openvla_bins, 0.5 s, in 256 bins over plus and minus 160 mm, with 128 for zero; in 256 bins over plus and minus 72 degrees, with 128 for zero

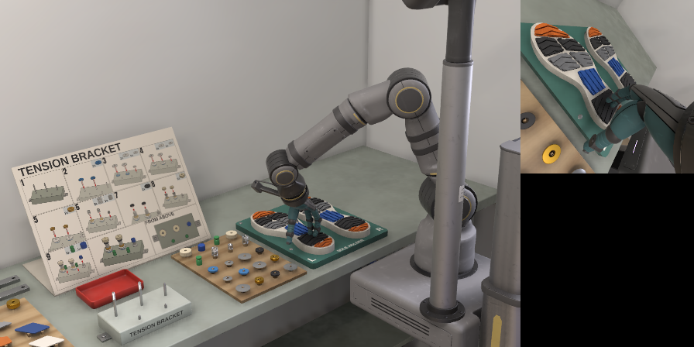R 97 147 1750, -6 96 27, 66 -17 73, 76, tips 12 -5 104, 17 84 105, 4 84 106. Base. Camera 844, -4 -93 -37

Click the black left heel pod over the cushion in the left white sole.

111 93 101 132 114 119 255 128 126 128 128 130 128 128 130 128 128 128 128
